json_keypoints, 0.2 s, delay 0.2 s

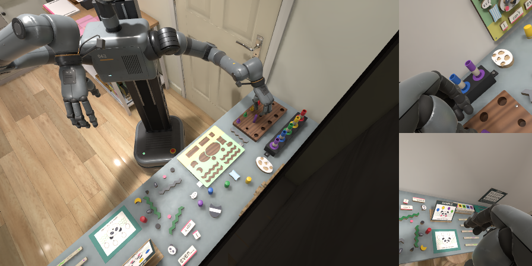R 498 2 462, 0 0 -100, 100 0 0, 96, tips 17 -13 122, 29 106 123, 6 107 125, -18 107 121. L 312 643 131, 2 2 -100, -82 -57 -2, 21, tips 16 -28 123, 25 -66 125, 6 -66 124, -13 -40 66. Base. Camera 935 311 967, -53 2 -85, 8 100 -3
{"right": {"points": [497.8, 1.5, 581.8, 439.7, 1.5, 461.9, 555.7, 1.5, 461.7], "thumb": [16.8, -12.7, 121.9], "index": [29.1, 106.0, 123.5], "middle": [5.6, 107.0, 124.6], "ring": [-18.0, 106.8, 121.1]}, "left": {"points": [310.6, 641.0, 250.6, 295.5, 631.2, 130.1, 329.4, 654.8, 131.0], "thumb": [16.4, -27.9, 123.5], "index": [25.2, -65.6, 124.8], "middle": [5.6, -65.9, 124.4], "ring": [-13.1, -40.0, 66.2]}, "base": [0.0, 0.0, 0.000]}

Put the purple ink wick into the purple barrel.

{"right": {"points": [498.1, 2.2, 581.7, 440.0, 2.2, 461.7, 556.0, 2.1, 461.7]}, "left": {"points": [307.7, 635.4, 204.9, 294.3, 626.2, 84.7, 324.1, 646.4, 85.2], "thumb": [16.5, -29.6, 123.5], "index": [25.1, -63.5, 124.9], "middle": [5.6, -65.1, 125.4], "ring": [-13.3, -39.9, 65.7]}, "base": [0.2, 0.0, 0.000]}
